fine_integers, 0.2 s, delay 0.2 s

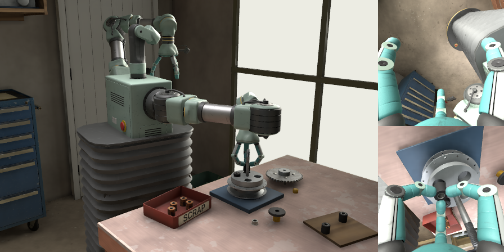R 316 -335 111, -10 -13 -99, -57 -80 16, 19, tips 0 -17 132, 16 8 131, -15 8 131. L 291 248 398, 0 0 -100, 0 -100 0, 142, tips 0 82 147, 71 -41 147, -71 -41 147. Base. Camera -576 -1396 636, 50 83 -26, 86 -51 0
31556,-33509,11052,28425,-9101,-759,1910,0,-1740,13217,1587,844,13081,-1505,848,13062,29065,24827,39799,31409,8,-30,14210,0,8201,14657,7110,-4105,14653,-7109,-4103,14653,0,0,0

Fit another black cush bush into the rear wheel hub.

31530,-33462,9215,28458,-9111,-772,455,0,57,11665,-466,-435,11339,439,-531,11414,29038,24842,39804,31409,9,-27,14210,0,8201,14656,7110,-4105,14652,-7109,-4103,14653,10,17,1
